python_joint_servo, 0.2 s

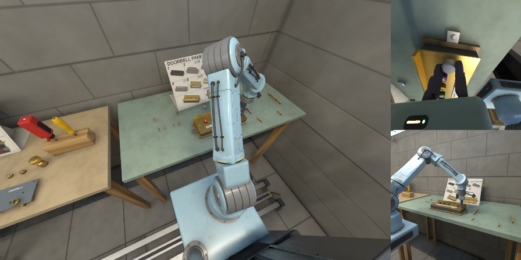R joints 7 41 -49 108 25 59 156, 429 -317 64, 1 0 -100, -93 -37 -1, 24. Torso joints 476. Base. Camera 9 156 616, 57 -23 -79, -38 -93 0
arm.servo_j([0.117, 0.707, -0.857, 1.881, 0.428, 1.023, 2.728])
arm.gripper.move(0.024)
torso.move(0.476)
base.move(0.000, 0.000, 0.000)

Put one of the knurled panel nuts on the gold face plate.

arm.servo_j([0.085, 0.728, -0.911, 1.880, 0.470, 1.056, 2.776])
arm.gripper.move(0.014)
torso.move(0.475)
